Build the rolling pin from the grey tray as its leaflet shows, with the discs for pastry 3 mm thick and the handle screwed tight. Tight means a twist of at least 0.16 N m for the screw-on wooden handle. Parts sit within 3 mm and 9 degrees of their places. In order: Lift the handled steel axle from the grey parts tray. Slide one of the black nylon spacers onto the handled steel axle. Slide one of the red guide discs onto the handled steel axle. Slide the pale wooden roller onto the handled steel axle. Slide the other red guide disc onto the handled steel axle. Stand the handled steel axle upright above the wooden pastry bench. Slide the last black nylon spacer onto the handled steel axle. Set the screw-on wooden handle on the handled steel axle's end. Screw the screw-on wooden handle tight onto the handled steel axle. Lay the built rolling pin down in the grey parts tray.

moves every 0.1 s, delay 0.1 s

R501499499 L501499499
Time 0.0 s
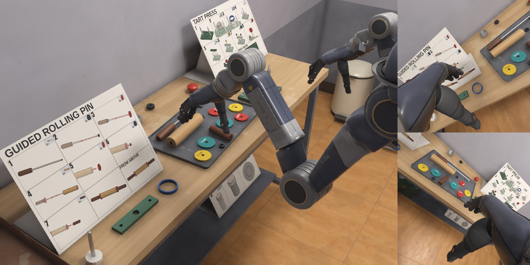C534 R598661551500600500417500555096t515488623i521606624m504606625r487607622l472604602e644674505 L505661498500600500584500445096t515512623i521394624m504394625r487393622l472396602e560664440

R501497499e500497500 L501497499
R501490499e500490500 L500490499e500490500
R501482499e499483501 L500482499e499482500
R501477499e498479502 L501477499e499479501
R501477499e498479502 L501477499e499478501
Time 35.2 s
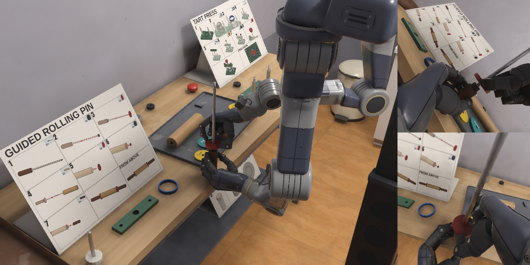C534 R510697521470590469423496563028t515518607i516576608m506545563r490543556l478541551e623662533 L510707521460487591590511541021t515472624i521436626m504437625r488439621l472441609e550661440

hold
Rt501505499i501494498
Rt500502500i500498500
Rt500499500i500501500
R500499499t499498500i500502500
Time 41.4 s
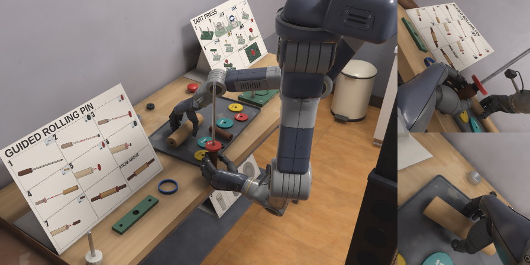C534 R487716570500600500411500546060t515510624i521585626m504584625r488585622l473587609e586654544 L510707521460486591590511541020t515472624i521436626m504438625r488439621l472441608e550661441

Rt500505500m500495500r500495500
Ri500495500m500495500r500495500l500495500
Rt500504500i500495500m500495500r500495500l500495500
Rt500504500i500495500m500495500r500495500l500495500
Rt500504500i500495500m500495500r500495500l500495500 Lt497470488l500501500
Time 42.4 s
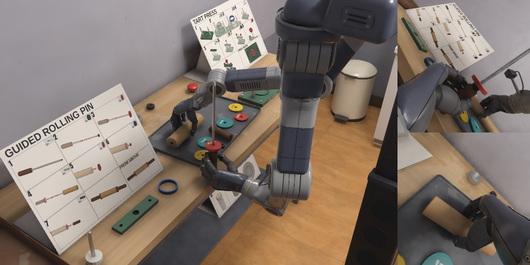C534 R487716570500600500411500546040t515517625i521573626m504572626r487572622l472572609e586654544 L510707521460486591590511541020t515472624i521436626m504438625r488439621l472441608e550661441

Rt502530492i500486497m500493498r500496499
R500498500r500495499
R500489500t502529492i499483496m500490497l500497500
R500479500
R501474499l500498500
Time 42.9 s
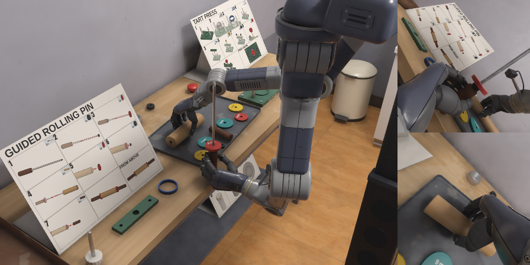C534 R487715570500600500411500546037t516521624i521573626m504572625r487571622l472570609e587654544 L510707521460486591590511541020t515472624i521436626m504438625r488439621l472441608e550661441

R501470498499499501500t501529492
R503466494494498503500
R505463490488497504500
R506463487485497504500
R506463486484496505500t500529492m501492498r501495499
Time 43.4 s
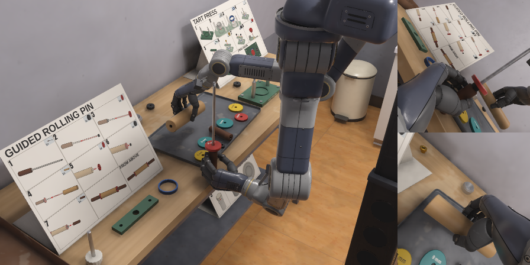C534 R488698568496599491410501544037t517520624i520572625m504571625r487571622l472568609e589655544 L510707521460486591590511541020t515472624i521436626m504438625r488439621l472441608e550661441

R506464486483496505500
R506465486483496505500
R506465487483496506500
R506466487482496506500t499529491
R506467487482496505500
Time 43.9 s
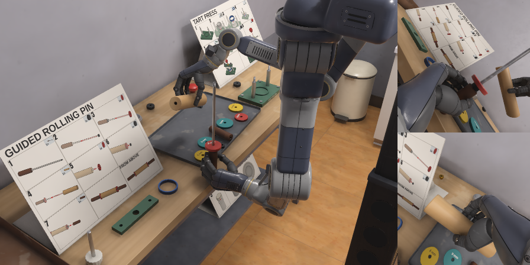C534 R491678559489591460407504536037t516520624i520572626m504572625r487571622l472568609e591655545 L510707521460486591590511541020t515472624i521436626m504438625r488439621l472441608e550661441

R505468486483496505500
R505468487483496505500
R506469487483496505500
R506469487483496506500
R505469487483496506500
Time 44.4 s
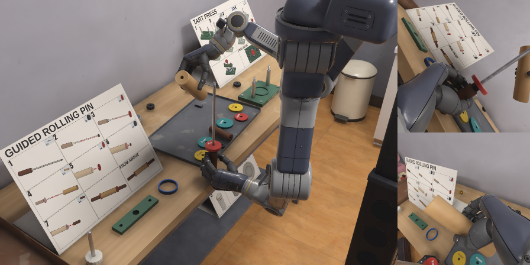C534 R494660551485572432404506527037t515520624i520572625m504572626r487571622l472568609e589655546 L510707521460486591590511541020t515472624i521436626m504438625r488439621l472441608e550661441

R505469486483496505500
R505469485483496505500
R505469486483497505500
R506468485483496506500
R506468485483496506500
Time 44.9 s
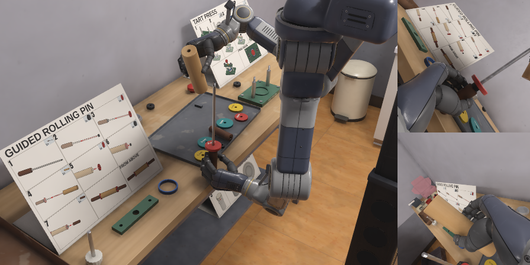C534 R496642542484545412402503519037t515520624i520572625m504572626r487571622l472568609e589654546 L510707521460486591590511541020t515472624i521436626m504438625r488439621l472441608e550661441

R505468484483496505500
R505468484483496505500
R506467483484496506500
R506468481485497505500
R507472479486497504500
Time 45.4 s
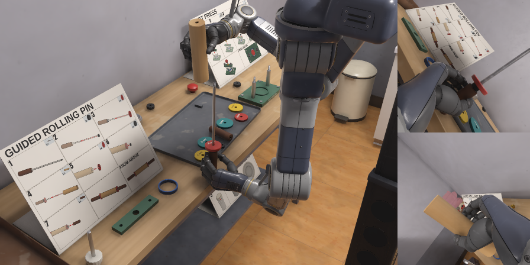C534 R499623533488513402401497511036t515520624i520572625m504572626r487571622l472568609e589655543 L510707521460486591590511541020t515472624i521436626m504438625r488439621l472441608e550661441

R507484479491498503500
R507496481
R505500488
R502500496
hold
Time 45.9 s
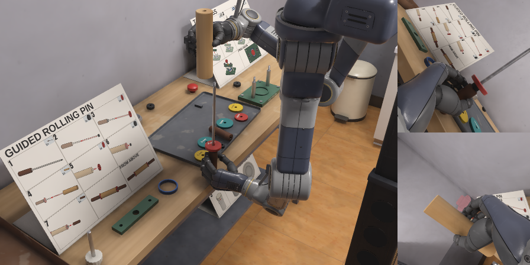C534 R503615523491499400401495509036t515520624i520572625m504572626r487571622l472568609e592657539 L510707521460486591590511541020t515472624i521436626m504438625r488439621l472441608e550661441

hold
R502500499
R505501499
R508502498501500501500
R511502498
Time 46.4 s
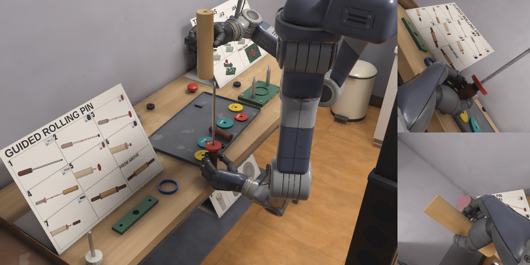C534 R503616523491499400401495509036t515520624i520572625m504572626r487571622l472568609e593657538 L510707521460486591590511541020t515472624i521436626m504438625r488439621l472441608e550661441

R512503497501500501500
R512503497501500501500
R509502498501500501500
R506501499
R503501499
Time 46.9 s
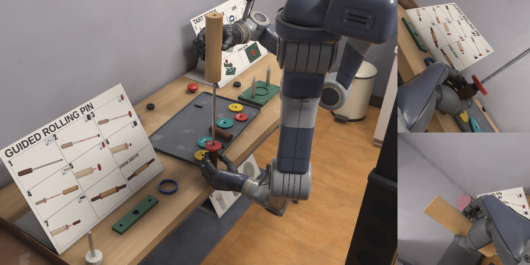C534 R509617522491501400401493509036t515520624i520572625m504572626r487571622l472568609e598659537 L510707521460486591590511541020t515472624i521436626m504438625r488439621l472441608e550661441

R501502499t500528492i501484496r501494498
R501503500
R501504500
R501504500
R501505499
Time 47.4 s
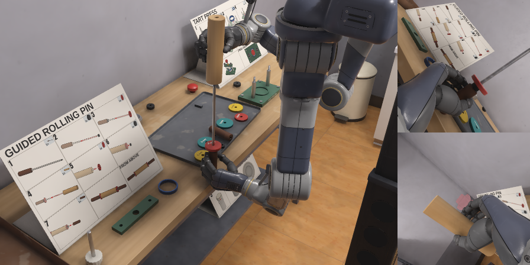C534 R510619522491501400401493509037t515520624i522572625m504572626r488571622l472568609e599659537 L510707521460486591590511541020t515472624i521436626m504438625r488439621l472441608e550661441

R500506499
R500510499
R501518499
R501527500
R501537500
